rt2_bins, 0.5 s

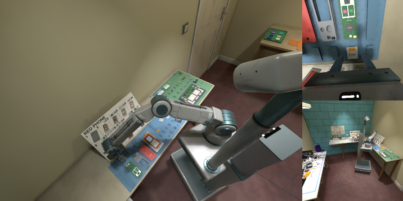R 236 622 49, 0 0 -100, -43 90 0, 58. Base. Camera -121 480 985, 58 -21 -79, -43 -90 -8

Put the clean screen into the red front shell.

0 128 128 115 128 130 126 145 128 128 128
